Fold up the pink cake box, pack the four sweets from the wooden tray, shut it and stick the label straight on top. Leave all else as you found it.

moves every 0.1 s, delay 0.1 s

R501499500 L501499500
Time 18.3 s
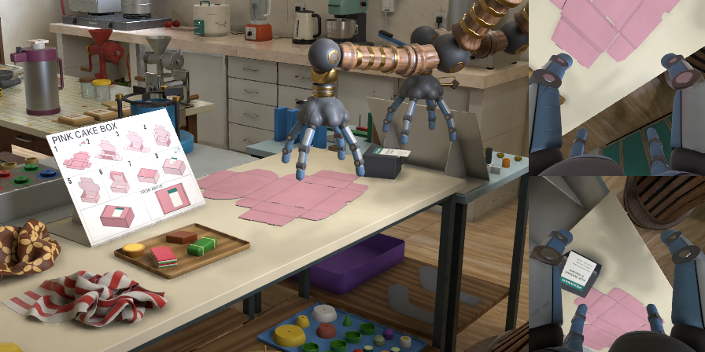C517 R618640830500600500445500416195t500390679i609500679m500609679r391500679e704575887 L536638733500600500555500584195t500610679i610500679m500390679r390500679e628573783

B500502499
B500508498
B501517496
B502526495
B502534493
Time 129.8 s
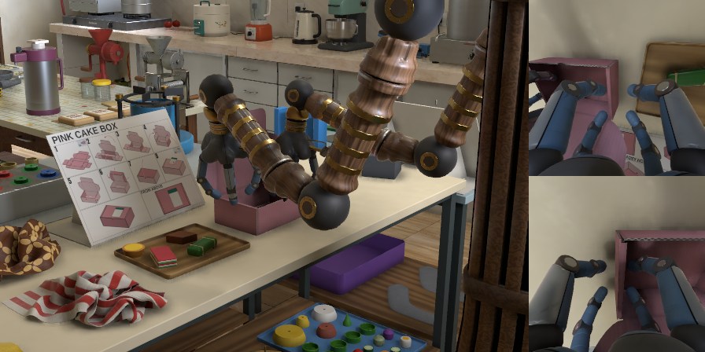C517 R516671775490599498401490490060t500460679i540500679m500540678r460500679e609631726 L478653721513596524509523403060t500539679i540500679m500460678r460500679e530632633

hold
hold
hold
hold
hold
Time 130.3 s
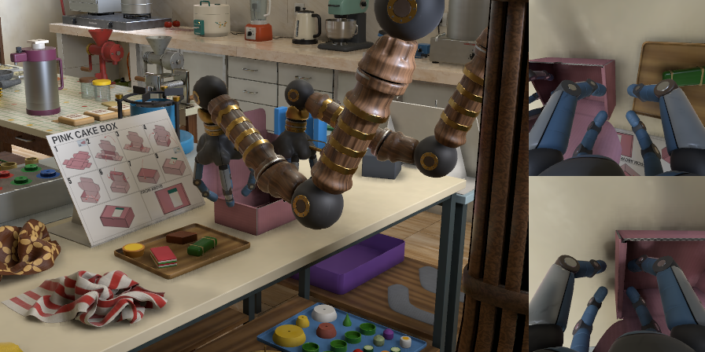C517 R516671775490599498401490490060t500460679i540500679m500540678r460500679e609631726 L476654720514596523509522403060t500539679i540500679m500460678r460500679e527631632

hold
R501495499499500501500 L498497494498500502500t500504500i504500500m500496500r496500500e489497492
R501491499 L495496489496500504500t500510500i510500500m500491500r490500500e479494484
R501489499499500501500 L494496487495500505500t500515500i515500500m500485500r485500500e476493481
R501490498499500501500 L494497487495500505500t500512500e476492482
R502491498499501501500 L494497487495500504500i508500500r492500500e476491483
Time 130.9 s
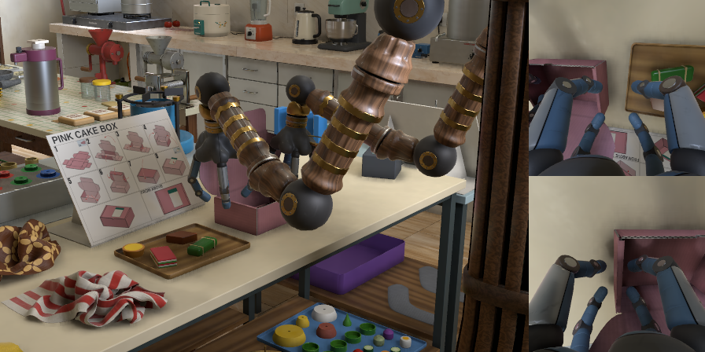C517 R516667775488599496401488491060t500460679i540500679m500540678r460500679e609631726 L473653715507598516508515402086t500553679i552500679m500448679r448500679e519629624

R502490499499501501500 L495497487495500504500e476489484
R501490499498500501500 L494496487495500504500e476488484
R502489499 L493496486495501504500e476488484
R506485500497500502500 L486498479495505503500e478488482
R509481502496500503500 L479498471496508503500e481489479
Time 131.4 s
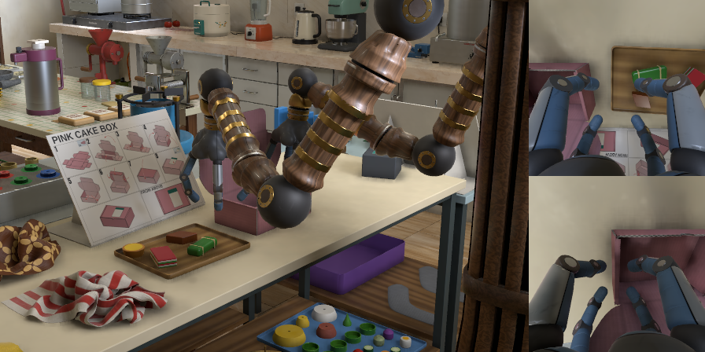C517 R516662774487599494401486492060t500460679i540500679m500540678r460500679e608630727 L469652708500600507505507400091t500556679i556500679m500445679r444500679e510624617

R512481503495499504500t500497500i502500500m500503500r498500500e507499514 L477498469496509502500e484489478
R515486507495497505500e515500520 L479499472497509501500e487491481
R520492512496496505500t500498500r498500500e519501520 L480500476498510500500e485489480
R521494513496496505500e520501517 L480500477499510500500e481484476
R522492515497492506500e519500515 L477500473499511499500e483484475
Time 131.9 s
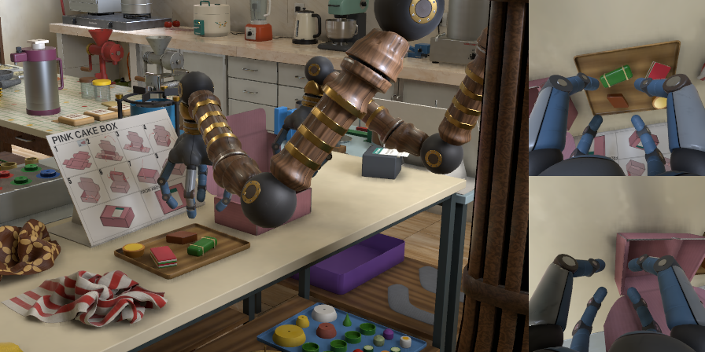C517 R524654778479597486403477489065t500458679i542500679m500542679r458500679e615631733 L457652692498600503487502401091t500556679i556500679m500445679r444500679e502619604

R525488519501483509500e518500512 L469501464499515499500e485484474
R527486523505477511500e518501511 L466501460498516499500e484482472
R527484525507475512500e518500513 L472500467499513499500e479475471
R527485526506475512500e518498515 L482500478499509499500e480475476
R527485527506475512500e518496518 L492499489e488485488
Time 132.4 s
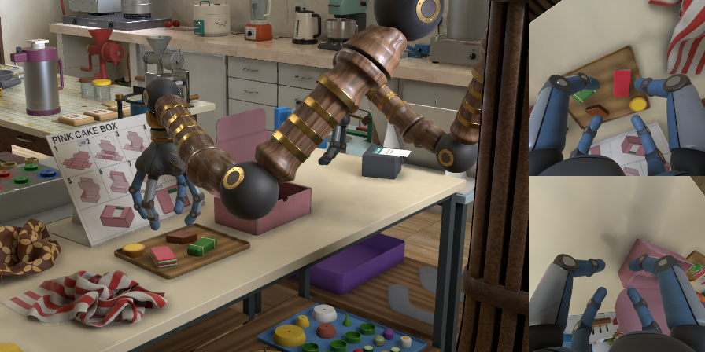C517 R537647789467593482420462453065t500458679i542500679m500543679r458500679e626632739 L441653674500600501462501407091t500556679i556500679m500445679r444500679e493609588

R525486525506477511500e517495519
R521489520505482509500e514495516
R514493512503488506500e509496512
R506497505501494502500
hold
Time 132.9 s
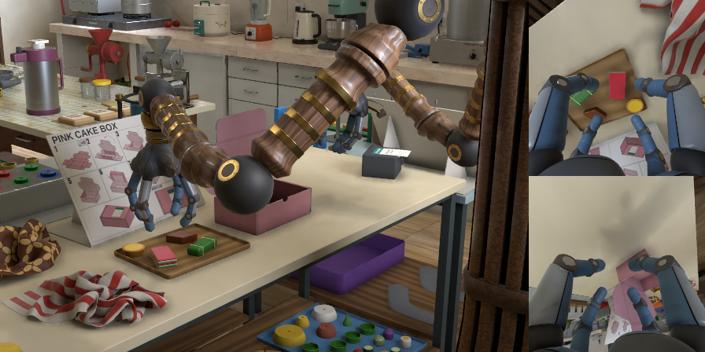C517 R547641800459588477448456427065t500458679i542500679m500543679r458500679e635630747 L440653673500600500461500408091t500556679i556500679m500445679r444500679e490605584

hold
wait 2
R502499500
hold
hold
L501516500500501501500t500498500i498500500m500501500r502500500e496494495
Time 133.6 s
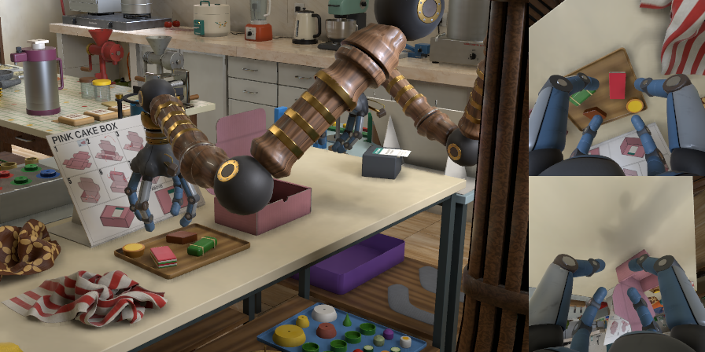C517 R547641800460588476448457427065t500458679i542500679m500543679r458500679e635630747 L440653673500600500461500408091t500556679i556500679m500445679r444500679e490606584

L501532499t500495500i495500500m500504500r505500500e498495493
L501536498t500499500i499500500m500501500r501500500e504503498
L501532499t500496499i495500499m500505499r506500498
L501528499t500499500i498500500m500501500r502500500
L502524500t500498500i497500500m500502500r503500500
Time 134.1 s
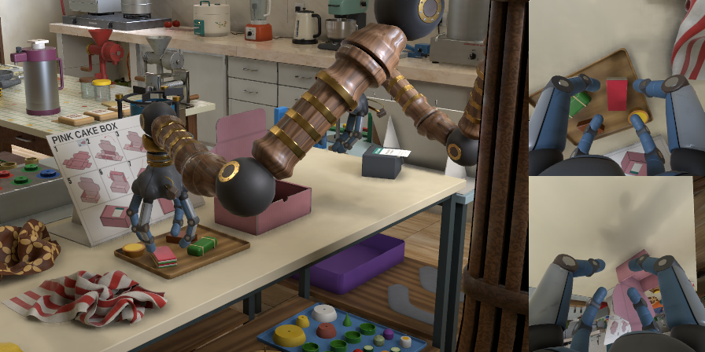C517 R547641800460588476448457427065t500458679i542500679m500543679r458500679e635630747 L439668673500600500460500408086t500552679i553500679m500447678r447500679e492606583

L504514502t500495499i494500499m500506499r507500499
L506505504t500499500i500500501m500501500r500500501
L505503503t500501500i501500500r498500500
L503504501m500498501
L501503500
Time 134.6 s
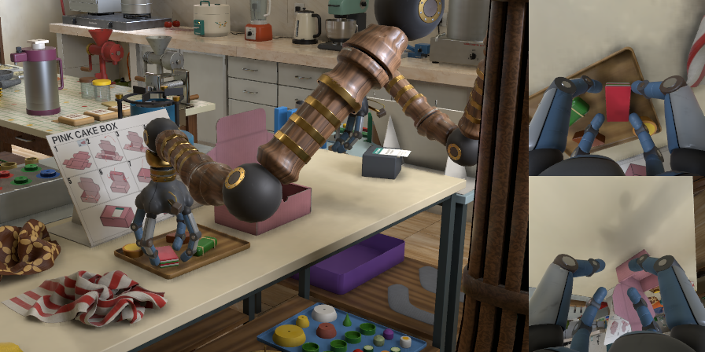C517 R547641800460588476448457427065t500458679i542500679m500543679r458500679e635630747 L441675674500600500460500408079t500549678i549500679m500451678r451500679e494609584

Li501500500
hold
Lt500498500i498500500m500502500r502500500
Lt500496500i496500500m500505500r504500500
Lr504500500
Lt500496500i496500500m500505500r504500500
